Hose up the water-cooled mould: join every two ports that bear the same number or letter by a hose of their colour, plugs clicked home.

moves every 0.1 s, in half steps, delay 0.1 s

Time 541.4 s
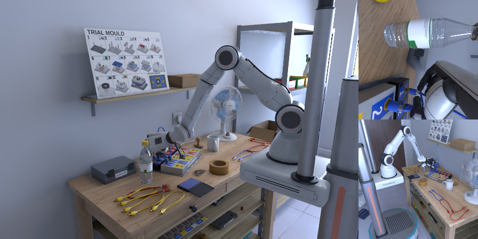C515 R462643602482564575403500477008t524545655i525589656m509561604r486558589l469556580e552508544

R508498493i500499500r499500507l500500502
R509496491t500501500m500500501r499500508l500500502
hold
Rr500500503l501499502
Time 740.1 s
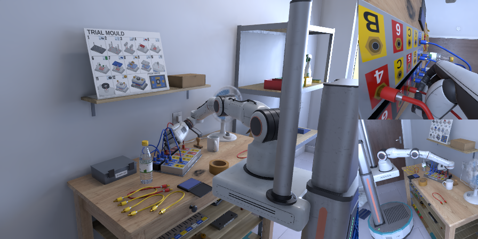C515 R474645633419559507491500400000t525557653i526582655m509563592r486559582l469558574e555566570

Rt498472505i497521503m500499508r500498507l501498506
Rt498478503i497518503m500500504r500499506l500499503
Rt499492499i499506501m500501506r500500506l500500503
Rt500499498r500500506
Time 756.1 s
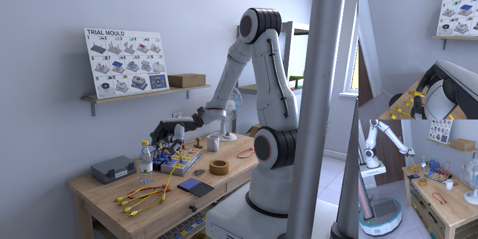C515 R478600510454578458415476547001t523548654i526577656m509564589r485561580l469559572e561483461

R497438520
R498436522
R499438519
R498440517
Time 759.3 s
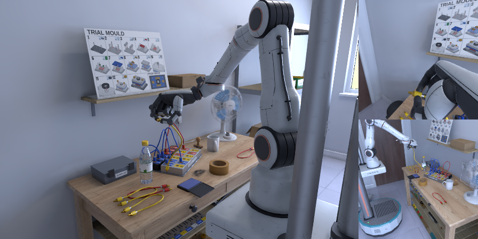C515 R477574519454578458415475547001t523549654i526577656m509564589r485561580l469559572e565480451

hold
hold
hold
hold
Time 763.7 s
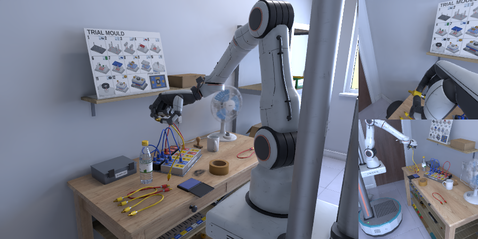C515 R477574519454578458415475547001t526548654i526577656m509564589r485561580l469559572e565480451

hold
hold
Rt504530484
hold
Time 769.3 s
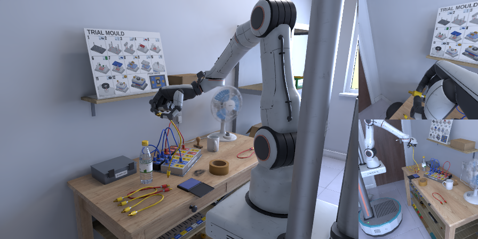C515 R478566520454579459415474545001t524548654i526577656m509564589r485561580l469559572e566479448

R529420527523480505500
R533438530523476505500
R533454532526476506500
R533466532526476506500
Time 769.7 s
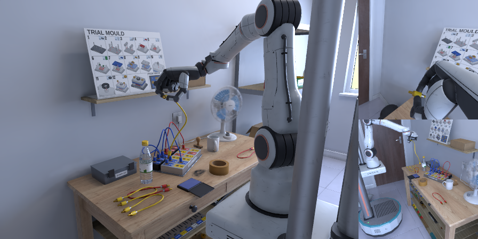C515 R484549526457584467411465528001t524548654i526577656m509564589r485561580l469559572e567479447

R533478532526476506500
R533486532525476504500
R533494530525476504500
R533498532526476506500
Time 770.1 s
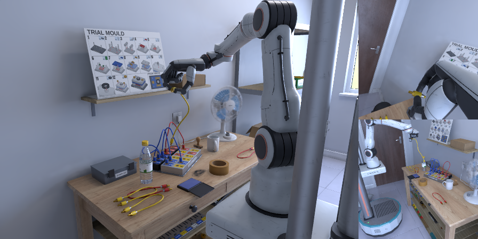C515 R491544533458588477409458504001t524548654i526577656m509564589r485561580l469559572e567480453

R533498530526478506500
R534498529525478504500
R534498529527478503500
R533498530527478503500
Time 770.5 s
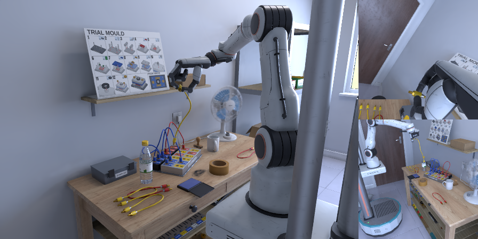C515 R499544541458590488413456479001t524548654i526577656m509564589r485561580l469559572e568483460

R532498528525476504500
R534500529525476504500
R534500529525478504500
R534498529528478505500
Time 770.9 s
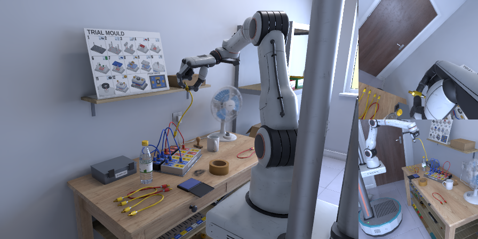C515 R506544549455589498420459455001t524548654i526577656m509564589r485561580l469559572e568485467

R532498528528478505500
R532498528527478503500
R534498529525478504500
R533498527525478504500
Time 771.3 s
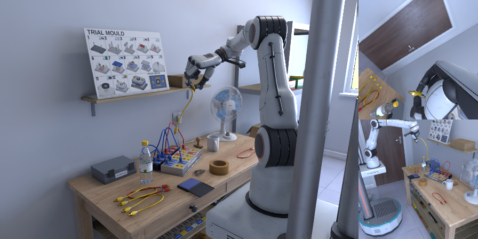C515 R513544556451587509431468435001t524548654i526577656m509564589r485561580l469559572e570488473

R534500529527478503500
R534498529527476503500
R533498527527478503500
R533500527527478503500
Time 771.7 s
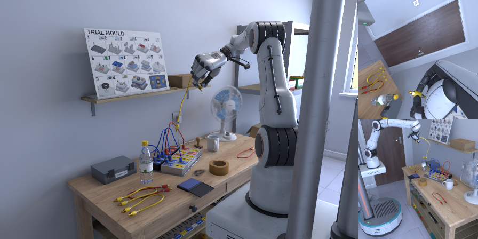C515 R521543564445582517447482417001t524548654i526577656m509564589r485561580l469559572e572493481

R533498527526478506500t504528486i507472480
R531498527525480504500
R519498514515488503500t504530485i507471478
R506498503
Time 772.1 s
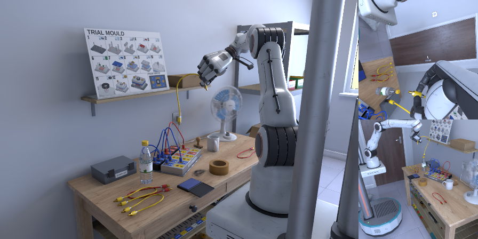C515 R527543570439576523460496408001t524548654i526577656m509564589r485561580l469559572e573496485

Rt504528485i506472479
R498498496501500497500t504524489i506475483m500501498r500501498l500501499
Rt504520491i505479486m500501497r500501497l500501498
Rt503516494i504482489m500501497r500501497l500501498
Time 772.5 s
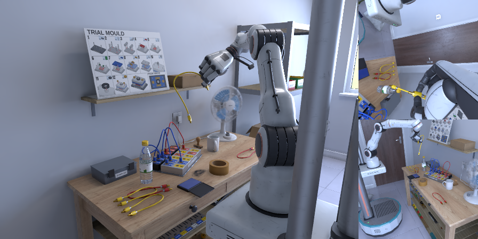C515 R528543571438575523462498407001t523548654i527577656m509564588r485561579l469560572e573496485

Rt502514495i503485491m500500499r500501499
R501498497m500500501r500500501l501500501
hold
R500496496t504514494m500499502l501499502
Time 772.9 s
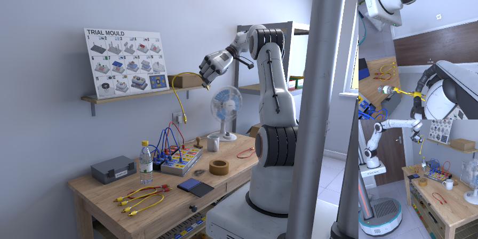C515 R528543571439576523462498407002t523547655i530577656m509565586r486562577l468561570e573496485

hold
R500498496
hold
hold
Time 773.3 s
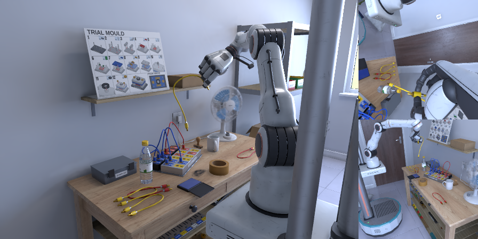C515 R528543571439576523462498407002t523547655i531577656m509564588r486562579l468560572e573496485

hold
B503496500
Rt505515494m500500501 B511488500
B521477500
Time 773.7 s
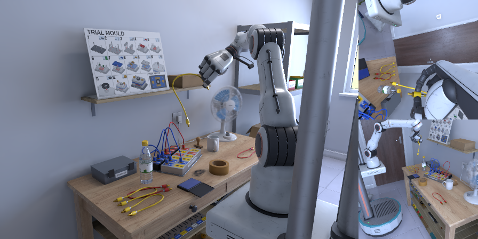C515 R528543571439576523462498407002t523547655i531577656m509564588r486562579l468560572e573496486

R500502504498500501500 B530468500
B536461500
B538458500
Rt505515493 B537459500
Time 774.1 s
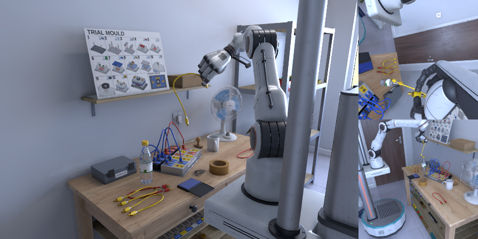C515 R528543589439575524462498408002t524547655i531577656m509564589r486562579l468560572e573496503

B532464499
B526472499
B517482500
B507493500
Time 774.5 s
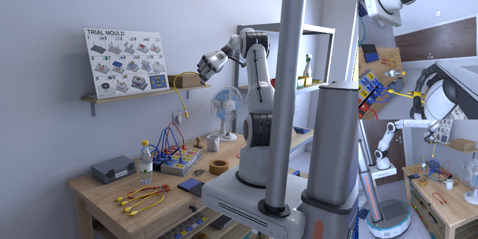C515 R528543613439575523462497407002t525547655i531577656m509564589r486562579l468560572e573496527

hold
hold
hold
hold
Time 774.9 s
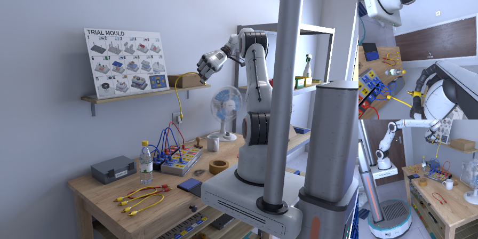C515 R528543613439575523462498407002t525547655i531577656m509564589r486562579l468560572e573496527

Rt505515493
hold
hold
hold
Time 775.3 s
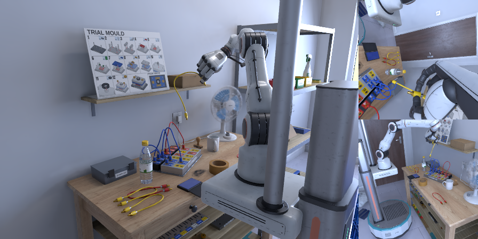C515 R528543613439575523462498408002t526547655i531577656m509564589r486562579l468560572e573496528

hold
R500528500
R501558502
R501578502t504517493i499483490r500500501
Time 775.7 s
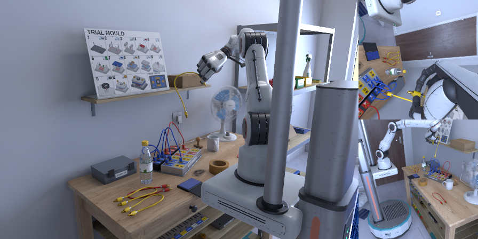C515 R528545614439576523462498408002t526547655i531577656m509564589r486562579l468560572e573496528

R502584499t505521491i500481488
R502588499t505524489i502478486
R502584499t504527486i504477484
R501576497t503530485i506475483
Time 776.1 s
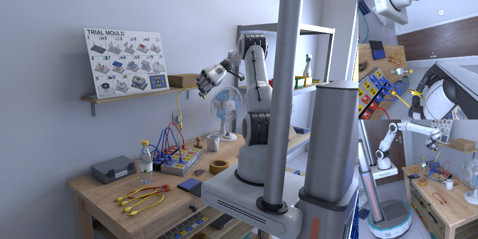C515 R528564614438575523462497407002t528547655i526577656m509564589r486561580l468560572e573498530

R501566497502500499500t504532482i507473480
R501552497t503532482
R501544497
R501534497t503531483
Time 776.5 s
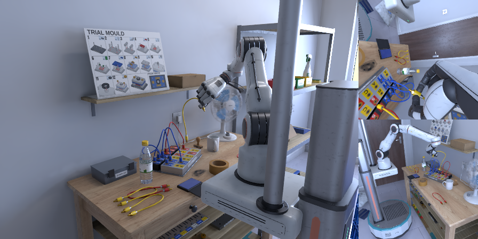C515 R528580614438575523463497407001t528548655i526577656m509564589r486561580l468560572e573500533

R500526496
R501514497
Rt503530484i506474482r499500499
Rt502526487i505477485m500501498r499501498l500501499
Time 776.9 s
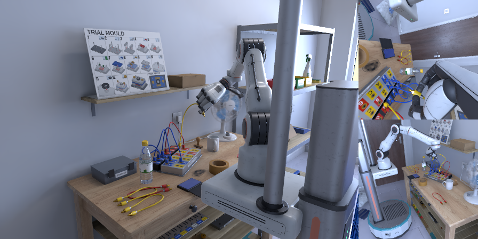C515 R528586614438575523463497407001t528548655i526577656m509564589r486561580l468560572e573502534

Rt501522490i504480488m500501496r500501497l500501497
Rt501517492i504484491
Rt501515493i503486492m500500499l501500500
Ri503486492m500500502r499500501
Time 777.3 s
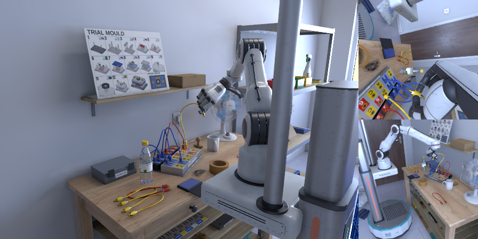C515 R528586614438575523463497407002t528547655i526577656m509565586r486562577l468561570e573501534

hold
hold
Rt501515493m500499501r500500501l501499501
hold
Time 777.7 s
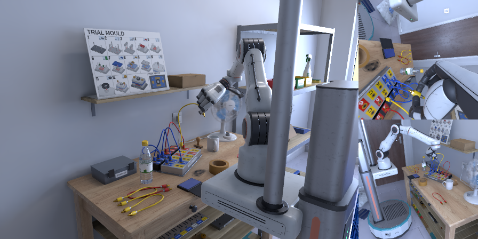C515 R528586614438575523463497407003t527547655i527577656m509565587r485562578l468561571e573501534

hold
hold
hold
hold
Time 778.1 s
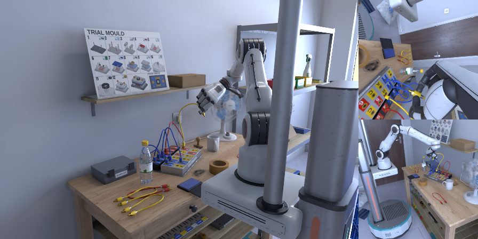C515 R528586614438575523463497407002t527547655i527577656m509564588r485562579l468560572e573501534

hold
hold
hold
hold
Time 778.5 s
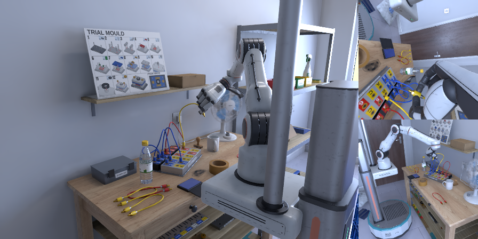C515 R528586614438575523463497407002t527547655i527577656m509564588r485562579l468560572e573501534

hold
Rt500516493m500500501
hold
hold
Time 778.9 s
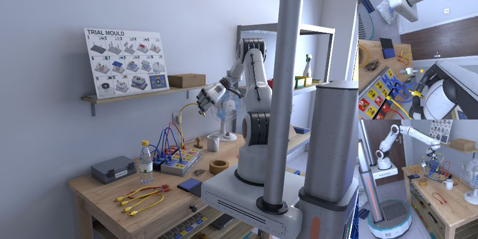C515 R528586614438575523463497407002t527547655i527577656m509564588r485562579l468560572e573501534

hold
hold
hold
hold
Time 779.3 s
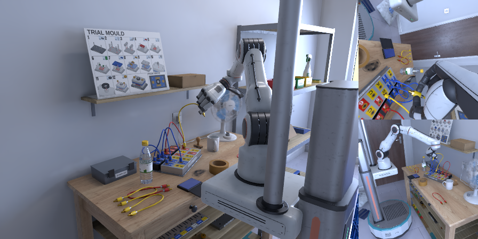C515 R528586614438575523463497407002t526547655i527577656m509564589r485562579l468560572e573501534

hold
hold
hold
hold
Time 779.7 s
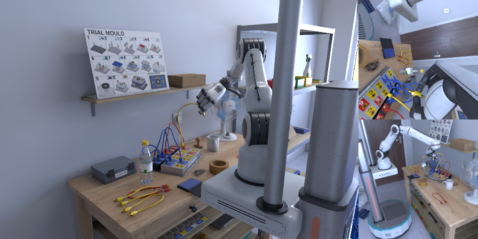C515 R528586614438575523463497407002t526547655i527577656m509564589r485562579l468560572e573501534

hold
hold
hold
hold
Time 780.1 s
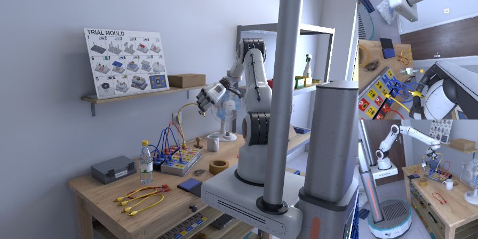C515 R528586614438575523463497407002t526547655i527577656m509564589r485562579l468560572e573501534

hold
hold
hold
hold
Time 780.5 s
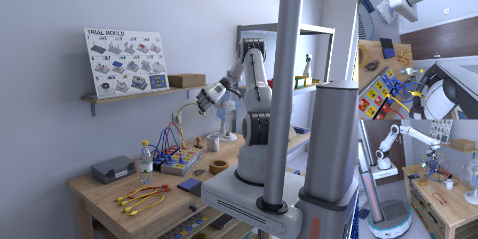C515 R528586614438575523463497407002t526547655i527577656m509564589r485562579l468560572e573501534

R510512492
R519526489
R529540486
R532548487
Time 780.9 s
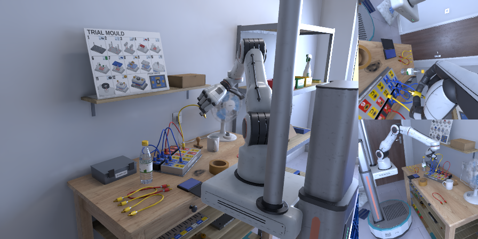C515 R530589613438575523462497407002t526547655i527577656m509564589r485562579l468560572e574502534

R517560498
R497566511t501519491i503483489
R480566522t501522489i503480487
R473560531t502525487i504478485
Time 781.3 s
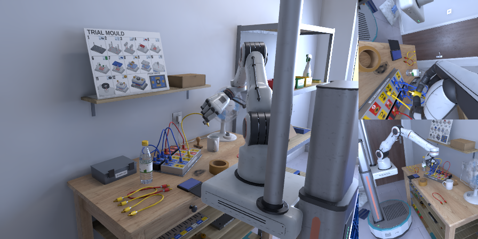C515 R533602613438575523463497407002t525547655i527577656m509564589r485562579l468560572e576506538

R470554537t503528485i505475483
R468550541t504530484i505473481
R465546544t505531483i506472480
R464544547
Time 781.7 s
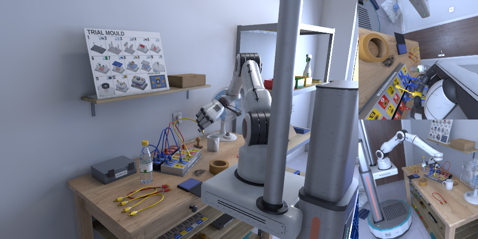C515 R527615622438575522463497407001t523548655i527577656m509564589r485562579l468560572e573518548

R464542547
R463542545
R465546544
R469548542
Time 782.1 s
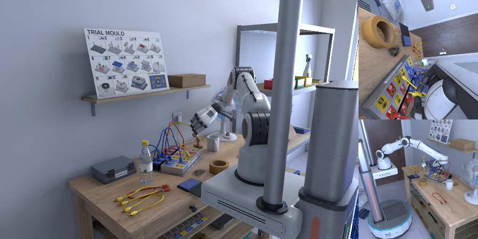C515 R519625632438575522463496407001t523548655i526577656m509564589r485562579l468560572e569533556

R473548538
R475544530
R484540520
R489534513
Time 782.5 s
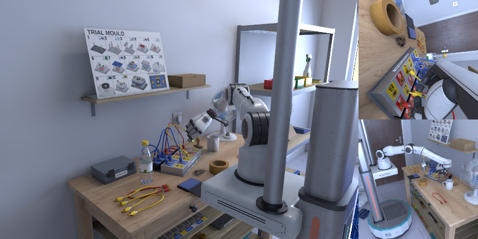C515 R513637641438576522463497407001t523548655i526577656m509564589r485562579l468560572e566553561

R495528507
R497522504t505530484i506473482
R500510500t505526487i505477485m500501498r500501498l500501499
Rt504522490i504480488m500501497r500501497l500501498
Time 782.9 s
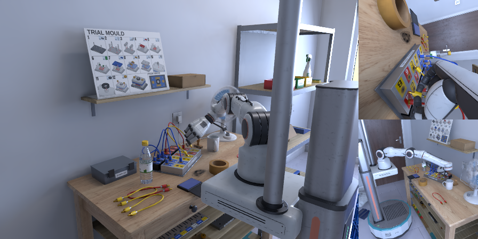C515 R511644643438575522463497407001t523548655i526577656m509564589r485562579l468560572e566563562

Rt503517492i503484491m500501497
Rt503515493i502486492m500500499r500500499l501500500
Rm500500501r500500501l501499501
hold
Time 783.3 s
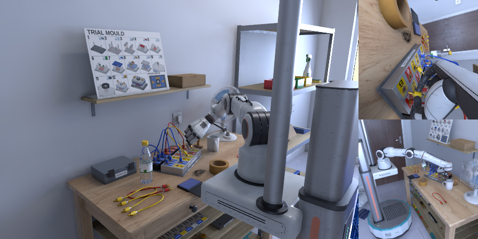C515 R511644643438575523463497407002t523547655i526577656m509565586r486562577l468561570e566562562

Rm500499502r500500501l501499502
R501498497
R504500495498502501500
R507502496496502502500
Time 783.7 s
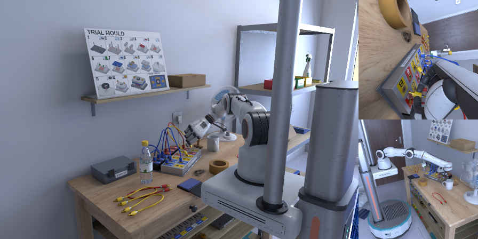C515 R511644643438575523462497407002t524547655i526577656m509564588r486562578l468559572e566562562

R509502495496502502500
R506504494496502502500
R503506494
R504510495
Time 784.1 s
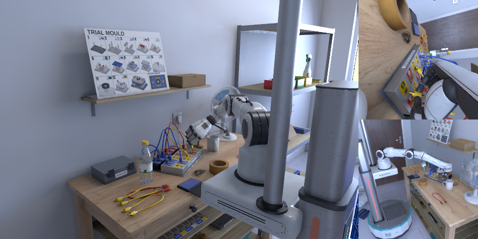C515 R513646642438575522461494408002t524547655i526577656m509564588r486562579l468559572e567564562

R504510495
R505508497
R507504496
R511502494t504519491i504483490m500500501r499499501
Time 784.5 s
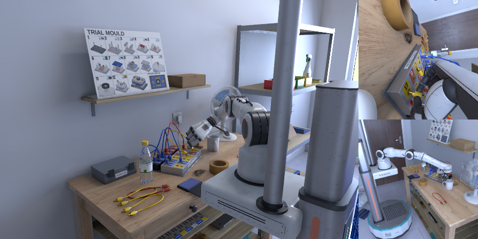C515 R513648642437575522461494408002t524547655i526578656m509564588r486562579l468559572e567565562

R512504493t504521490i504480488
R514504492t505524488i505477486
R515506494t506527486i506475483
R517506493t506530484i506473481
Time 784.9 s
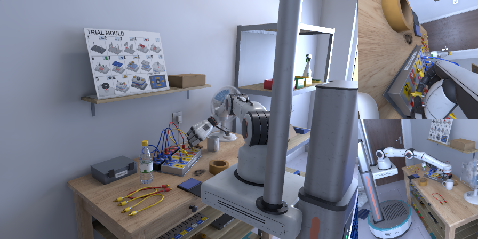C515 R515647641437575522461494408001t523548654i526577656m509564589r485561580l468559572e568563562

R517508493t507531483i507471480
R517506493
Rt507531482
R505500497
